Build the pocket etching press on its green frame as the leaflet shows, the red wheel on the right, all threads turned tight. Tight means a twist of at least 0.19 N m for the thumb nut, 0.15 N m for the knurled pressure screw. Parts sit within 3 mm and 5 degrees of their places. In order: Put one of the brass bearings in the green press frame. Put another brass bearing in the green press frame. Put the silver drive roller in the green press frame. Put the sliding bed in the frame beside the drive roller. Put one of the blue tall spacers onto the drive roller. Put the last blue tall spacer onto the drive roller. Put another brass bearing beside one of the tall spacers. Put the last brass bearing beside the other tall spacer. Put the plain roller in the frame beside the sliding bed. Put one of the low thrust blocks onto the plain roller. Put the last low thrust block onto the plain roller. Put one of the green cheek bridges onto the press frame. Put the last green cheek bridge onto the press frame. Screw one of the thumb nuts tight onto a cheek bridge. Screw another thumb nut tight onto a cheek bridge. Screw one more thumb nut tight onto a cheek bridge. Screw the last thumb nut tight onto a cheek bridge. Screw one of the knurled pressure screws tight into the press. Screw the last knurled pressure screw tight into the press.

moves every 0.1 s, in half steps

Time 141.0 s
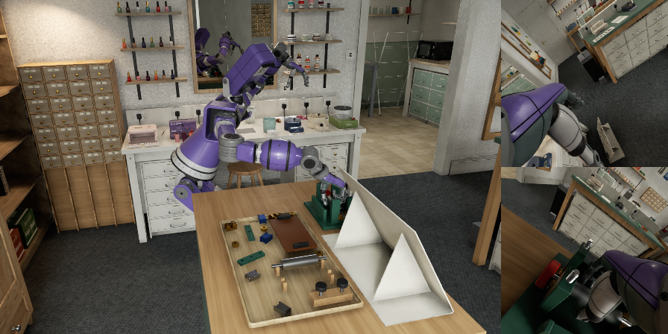C522 R576671572500600500598500520037t514521624i523573625m506573625r490540564e480616578 L565596789500600500403500476096t515512623i521394624m504394625r487393622e506601823

R500502500
hold
hold
hold
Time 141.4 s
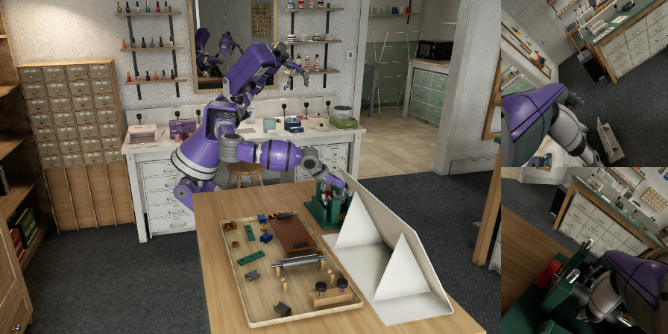C522 R576671572500600500598500520036t515521624i523572625m506572625r490540566e480616578 L565596789500600500403500476096t515512623i521394624m504394625r487393622e506601823

R500478500t500504500i500495500m500496500
R498454498500502500500
R486440493499512496500t500504500i500496500m500496500
R471440488498524492500m500499500
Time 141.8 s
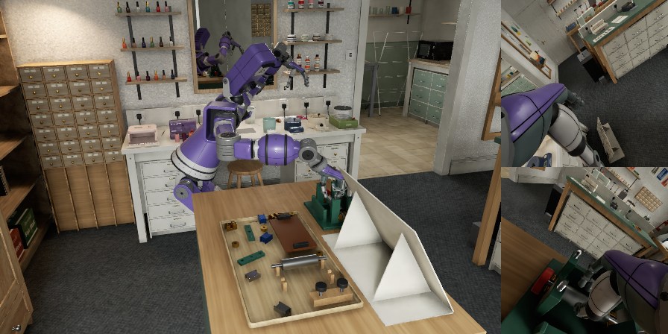C522 R574662571502600499599498514027t515525624i523567625m506567625r490540566e478615577 L565596789500600500403500476096t515512623i521394624m504394625r487393622e506601823

R455460480498538488500t501510498i500494499m500495499r500500499
R444480477497548484500t500501500i500499500m500499500r500500501
R440494475496552482500t501507498i500496499m500496499r500500499
R440500475496554480500t500497501i500503500m500502501r500500501e416504509 Le502500500
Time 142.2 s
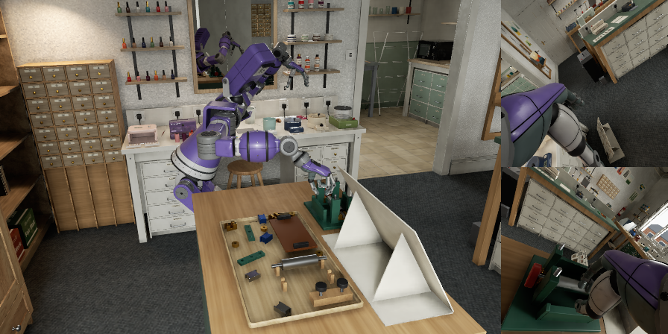C522 R562658565513599493597486479017t516532623i523563625m506564624r490540565e460613577 L565596789500600500403500476096t515512623i521394624m504394625r487393622e506601823

R440502475496554482500
R442502475496552482500
R440504473493552485500
R440502475491554486500
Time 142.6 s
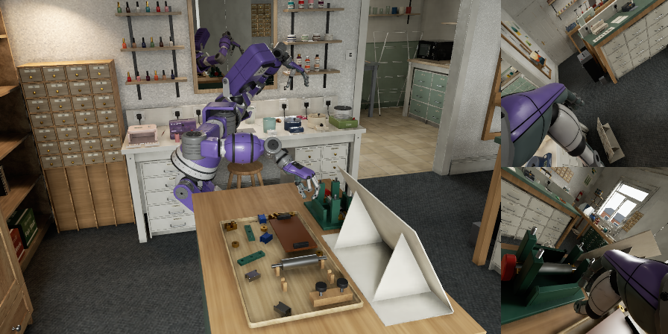C522 R550658560521596482579473445024t515528624i523567625m506567626r490540566e446614580 L565596789500600500403500476096t515512623i521394624m504394625r487393622e506601823

R442502477489554486500
R442504477485554489500e477510507
R444504477485554489500e493512504
R444506475485554489500
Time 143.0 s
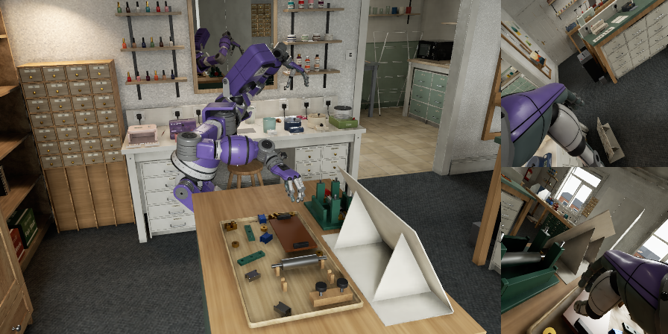C522 R537658554520591465548460422024t515528624i523567625m506567626r490540566e440615582 L565596789500600500403500476096t515512623i521394624m504394625r487393622e506601823

R446510476486552493500
R453512479486546493500
R466520484489534496500
R480526490494522499500
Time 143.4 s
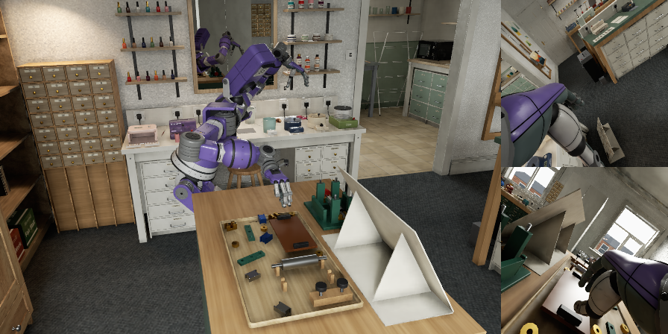C522 R528661550513587453523451416024t515528624i523567625m506567626r490540566e442615582 L565596789500600500403500476096t515512623i521394624m504394625r487393622e506601823

R489518494
R495506497498504500500
hold
hold
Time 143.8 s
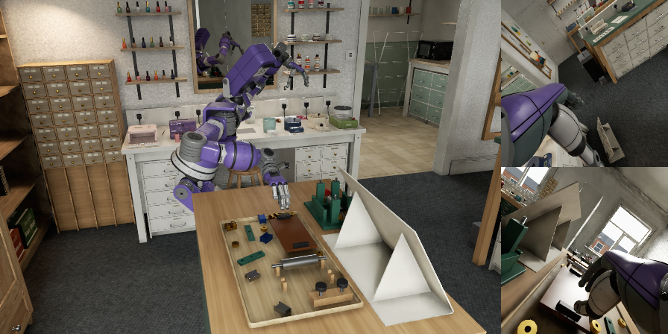C522 R527663549511586451519450416024t515528624i523567625m506567626r490540566e444615581 L565596789500600500403500476096t515512623i521394624m504394625r487393622e506601823

R502518500
R502534500502498500500
R502540500
R500536500
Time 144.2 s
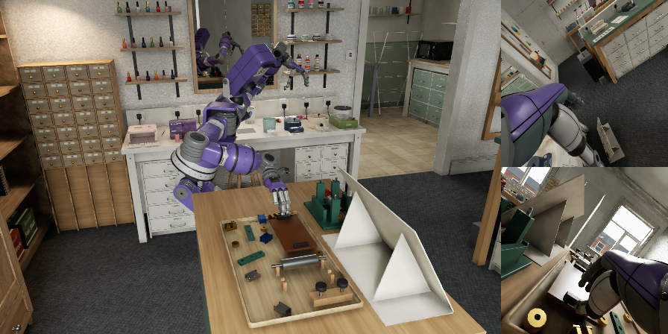C522 R527669549511587452519450415024t515528624i523567625m506567626r490540566e446615580 L565596789500600500403500476096t515512623i521394624m504394625r487393622e506601823

R500532500
R500528500
R500516500
hold
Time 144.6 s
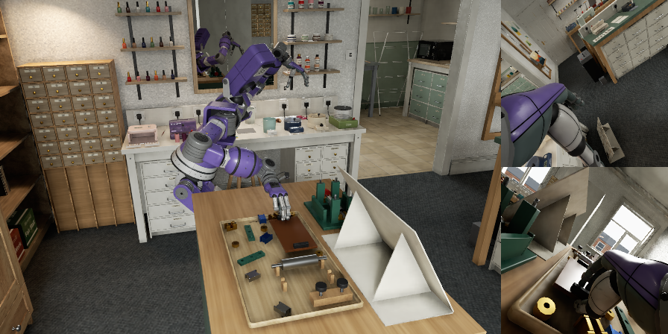C522 R527674549512587452519450415022t516530624i523567625m506567626r490540566e448615580 L565596789500600500403500476096t515512623i521394624m504394625r487393622e506601823

hold
Rt499497501
Rt499501501i500498501m500497500
Rt499504500i500496500m500495500
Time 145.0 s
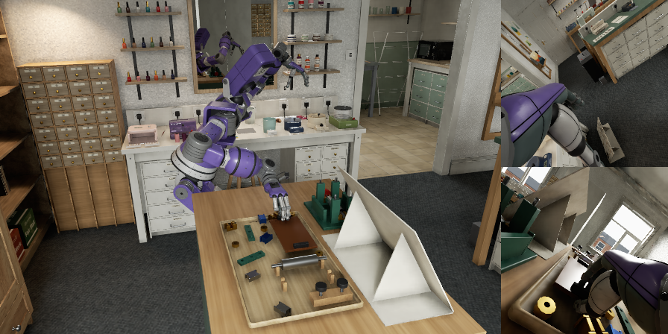C522 R527674549511587452520451415021t515529625i523566626m506565626r490540566e448615580 L565596789500600500403500476096t515512623i521394624m504394625r487393622e506601823

Rt500506500i500495500m500494500
R500500500t500501500i500494500m500494500
Ri500495500m500494500
Ri500500499m500493499
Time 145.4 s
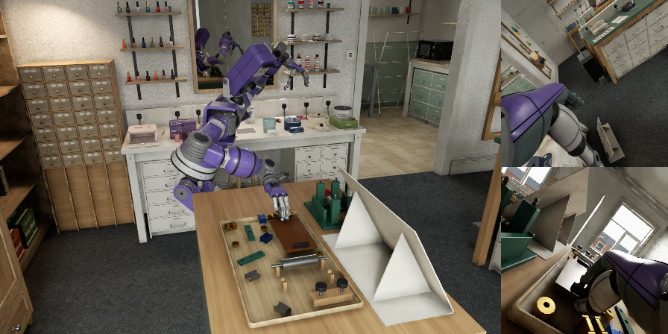C522 R527674549512587451519450416016t515530625i524561626m506561627r490540566e448615580 L565596789500600500403500476096t515512623i521394624m504394625r487393622e506601823

Ri500501499m500492498
Rt501511497i499494499m500494497r500500499
Rr500500498
Rt501509498
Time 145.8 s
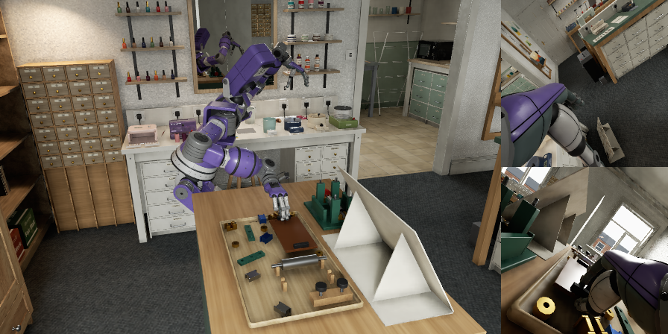C522 R527674549512587451519450416013t515532625i523560626m507560626r490540565e448615580 L565596789500600500403500476096t515512623i521394624m504394625r487393622e506601823

Rt501509497m499493497r500500498
Rt501510497i499494498
Rt501511497i499493498r500500498
Rt501512497m500492497
Rt501513496i499492497m500491496
Rt501514496
Rt501515495i499491497m499490496r500501499
Rt502516495
Rt502517495i498490497
Rt502518494i498490496m500489495r500500499
Rt502519493i498489496
Rt502520493m499488495
Rt502521493i498488496
Rt502522492i498487495m499487494r500500499
Rt503523491
hold
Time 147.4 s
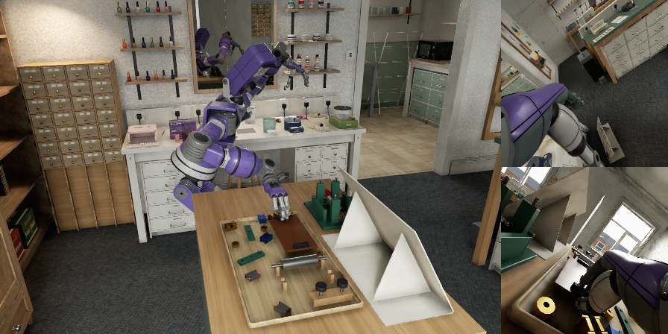C522 R527674549511587452519450415011t515533624i524559626m507560626r490541560e448615580 L565596789500600500403500476096t515512623i521394624m504394625r487393622e506601823

Rt503525490i497486494m498486494
Rt503526489i497485494
Rt503527489m499485493r500501499
Rt504528488i498484493
hold
Rt503529487i497483493m498484492r500496500
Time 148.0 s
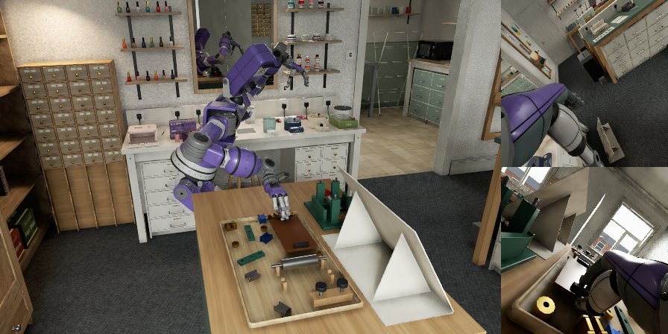C522 R527674549511587452519450415011t516534624i524559625m507560626r490542559e448615580 L565596789500600500403500476096t515512623i521394624m504394625r487393622e506601823

hold
hold
hold
hold
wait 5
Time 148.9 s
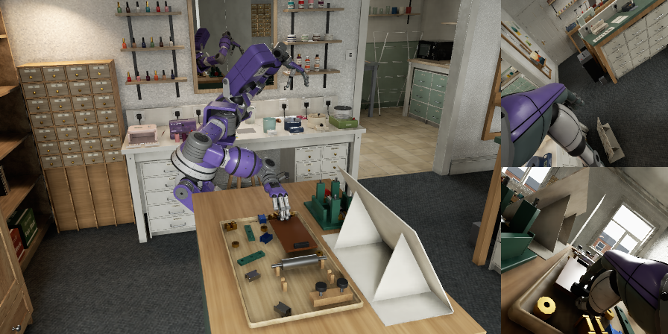C522 R527674549511587452520450415011t515534624i524559625m505560626r490538559e448615580 L565596789500600500403500476096t515512623i521394624m504394625r487393622e506601823

R500482500
R500456500e480504504
R500428500e471504510
R500408500e474502511
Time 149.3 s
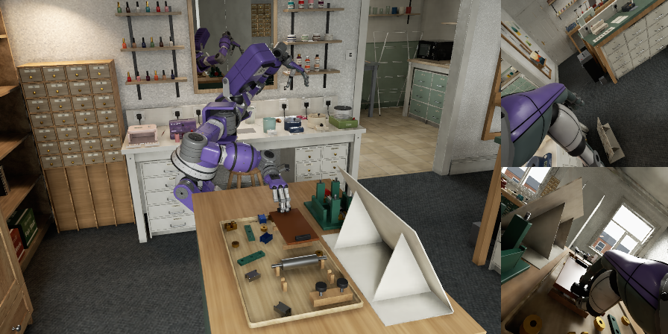C522 R527663549511587452520451415011t514534624i524559625m505560626r490538559e444616581 L565596789500600500403500476096t515512623i521394624m504394625r487393622e506600823

R500394500498500500500e481502506 Le498500500
R500386500e489502504
R500388500e498502500 Le496498501
R502386498e509500496
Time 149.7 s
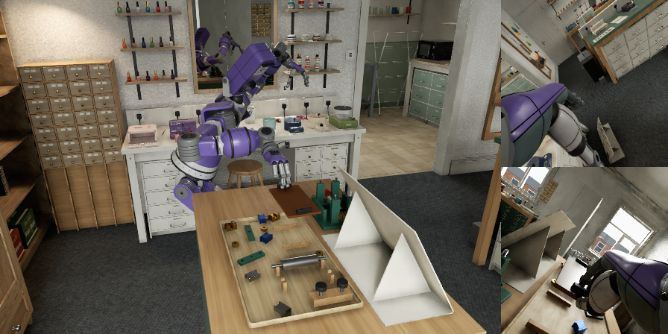C522 R527642549511587452520451415011t514534624i524559625m505560626r490538559e441616582 L565596789500600500403500476096t515512623i521394624m504394625r487393622e505600824

R500388500e519500494 Le504506499
R500388500
R502394502498498500500
R506400501498492498500
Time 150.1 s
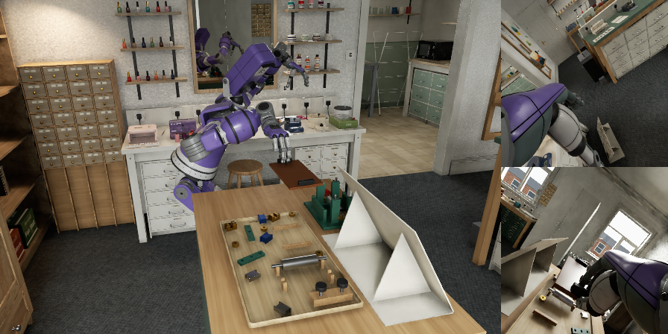C522 R528615549512587453521451415011t514534624i524559625m505560626r490538559e447615580 L565596789500600500403500476096t515512623i521394624m504394625r487393622e506600823

R509438504498482498500
R514466507498474498500
R516486507498470498500
R516492507498468498500
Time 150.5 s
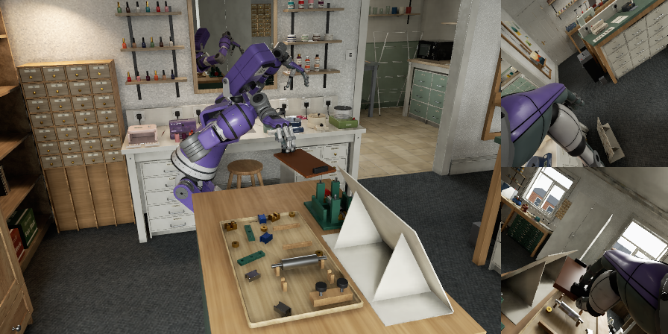C522 R531609550521587456537451421011t514534624i524559625m505560626r490538559e446615580 L565596789500600500403500476096t515512623i521394624m504394625r487393622e506600823

R516494507498468498500e478514504
R516496509498468498500e479516508
R516498509500468498500e481512508
R516498507500468498500e483510507
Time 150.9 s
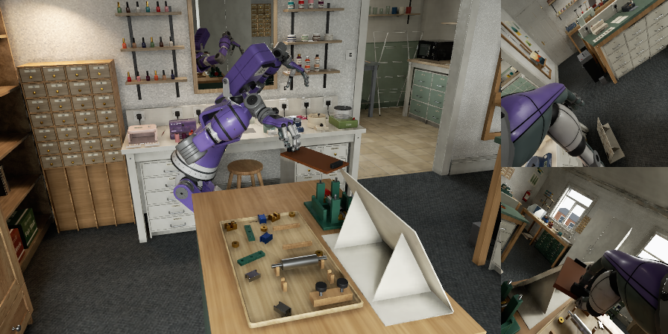C522 R535608552531587462555451432011t514534624i524559625m505560626r490538559e442618582 L565596789500600500403500476096t515512623i521394624m504394625r487393622e506600823

R516496507500470498500
R516498507498468498500
R516498507498468498500
R518498507500468498500
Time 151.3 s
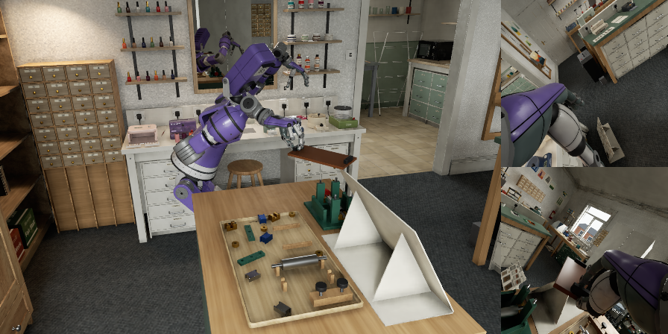C522 R539608554539587470569451447011t514534624i524559625m505560626r490538559e440619583 L565596789500600500403500476096t515512623i521394624m504394625r487393622e506600823

R518496507500468498500
R518498507500470498500
R516500507500470498500
R518502507500468498500
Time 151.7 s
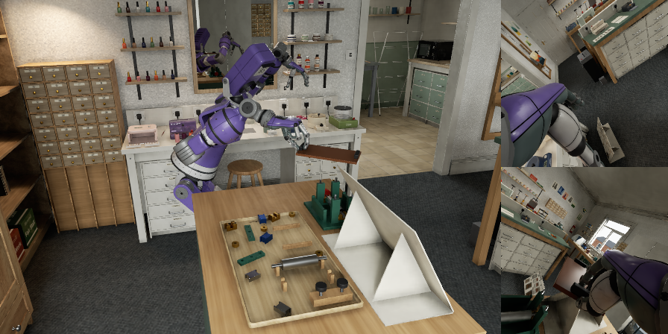C522 R542608556544587479579451462011t514534624i524559625m505560626r490538559e440619583 L565596789500600500403500476096t515512623i521394624m504394625r487393622e506600823

R518508507500468498500e504510499
R518518507500470498500e504514499
R518534507500470498500
R518550507500468498500
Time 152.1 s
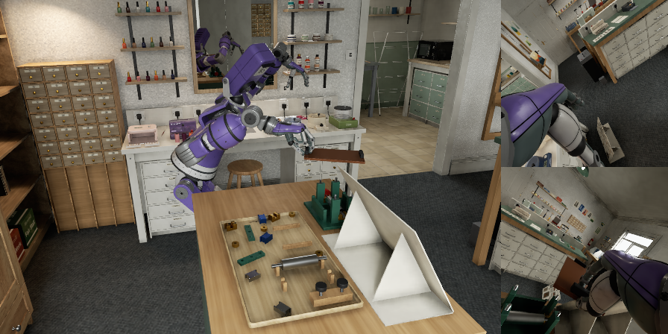C522 R547614558548587491586451484011t514534624i524559625m505560626r490538559e441621582 L565596789500600500403500476096t515512623i521394624m504394625r487393622e506600823

R515562505500468498500
R517572505502468498500
R518574507502470498500
R518574507500470498500
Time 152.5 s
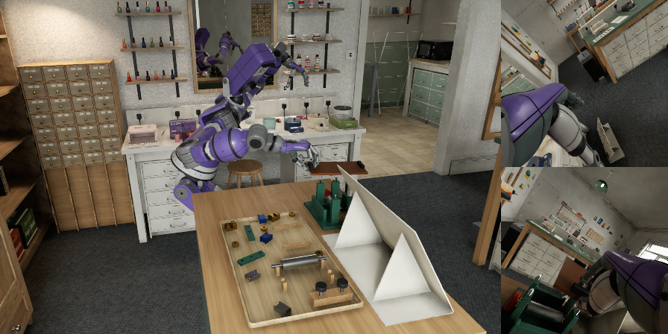C522 R551630560549587503587451504011t514534624i524559625m505560626r490538559e442623582 L565596789500600500403500476096t515512623i521394624m504394625r487393622e506600823

R515574505500472498500e518520496
R513574505500476498500
R509558504500484498500
R504538501500492498500
